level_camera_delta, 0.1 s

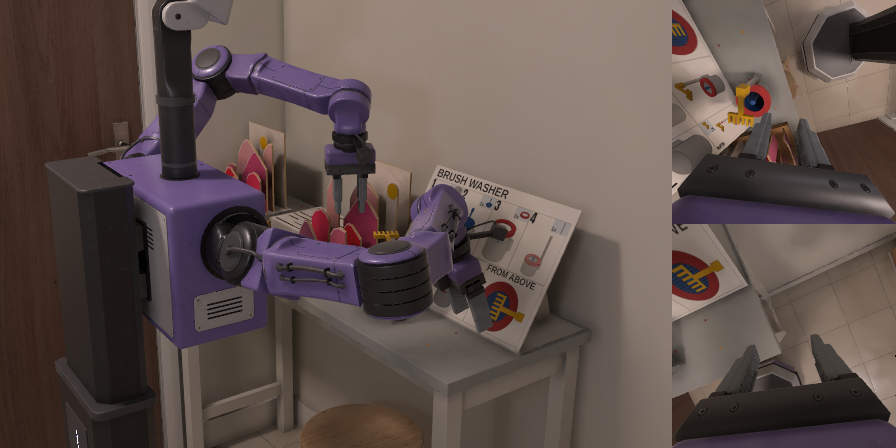R 238 652 1438, 32 94 12, 37 0 -93, 72. L 28 538 1705, 0 100 6, -99 1 -11, 36. Base. Camera 1595, 0 32 95, 100 0 0

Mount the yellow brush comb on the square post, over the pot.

R501500500 L493498500500500501500 B500500500
